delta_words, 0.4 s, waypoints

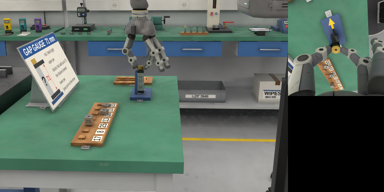R -16 311 1428, 0 100 0, 91 0 -41, 21, tips 0 -24 175, 30 99 175, 0 21 178, -30 99 175. Base. Camera 1298, 0 30 95, 100 1 0

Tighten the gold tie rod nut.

R up 1 away 1 ccw 50 open 6t500497500i500503498m500504500r500503498 B500500500
